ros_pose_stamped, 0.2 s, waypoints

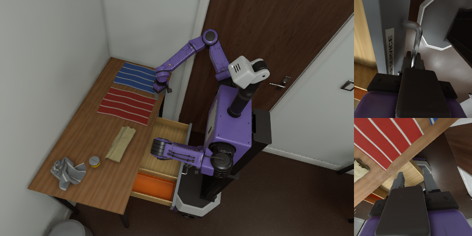R 458 -254 282, 0 0 -100, -50 -87 0, 51. L 158 69 31, 20 0 -98, -98 0 -20, 12. Base. Camera 302 655 1365, 0 -58 -82, -97 -20 14
right_pose: {position: {x: 0.4576, y: -0.2540, z: 0.2818}, orientation: {x: 0.966, y: -0.259, z: -0.002, w: 0.000}}
right_gripper: {position: 0.0506}
left_pose: {position: {x: 0.1576, y: 0.0694, z: 0.0307}, orientation: {x: -0.702, y: 0.705, z: -0.070, w: 0.073}}
left_gripper: {position: 0.0119}
base: {forward: 0.0000, left: 0.0000, turn_left: 0.000}

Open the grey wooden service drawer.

right_pose: {position: {x: 0.4576, y: -0.2533, z: 0.2813}, orientation: {x: 0.966, y: -0.259, z: -0.002, w: 0.000}}
left_pose: {position: {x: 0.1399, y: 0.0690, z: 0.0306}, orientation: {x: -0.700, y: 0.709, z: -0.059, w: 0.064}}
left_gripper: {position: 0.0089}
base: {forward: -0.0001, left: 0.0000, turn_left: 0.000}
